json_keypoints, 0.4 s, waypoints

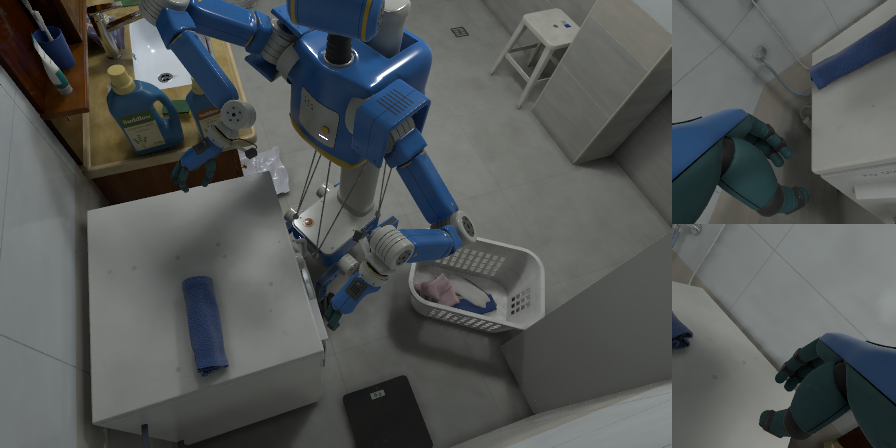R 527 -37 1018, 31 -4 -95, 93 -20 31, 36, tips 15 21 124, 21 73 125, 4 73 125. L 476 461 965, 12 0 -99, -99 -6 -12, 37, tips 15 -21 124, 21 -73 125, 4 -73 125. Base. Camera 738 655 1909, -38 -34 -86, -72 70 4
{"right": {"points": [489.4, -31.7, 1132.0, 500.4, -31.0, 1009.2, 552.7, -42.5, 1026.8], "thumb": [15.1, 21.2, 124.4], "index": [21.1, 72.6, 125.2], "middle": [4.2, 72.8, 125.0]}, "left": {"points": [461.7, 460.9, 1083.9, 448.0, 459.7, 961.3, 504.8, 463.2, 968.3], "thumb": [14.8, -20.7, 124.4], "index": [21.1, -72.8, 125.0], "middle": [4.5, -73.2, 125.4]}, "base": [0.0, 0.0, 0.000]}

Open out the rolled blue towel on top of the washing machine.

{"right": {"points": [540.3, 76.2, 1102.5, 553.4, 83.7, 979.6, 609.1, 69.1, 999.8], "thumb": [15.0, 18.0, 124.3], "index": [21.1, 75.8, 125.2], "middle": [4.2, 75.5, 125.0]}, "left": {"points": [577.1, 397.7, 1083.0, 577.7, 396.9, 959.2, 635.2, 383.0, 974.7], "thumb": [14.8, -18.1, 124.4], "index": [21.1, -75.9, 125.1], "middle": [4.5, -76.1, 125.4]}}
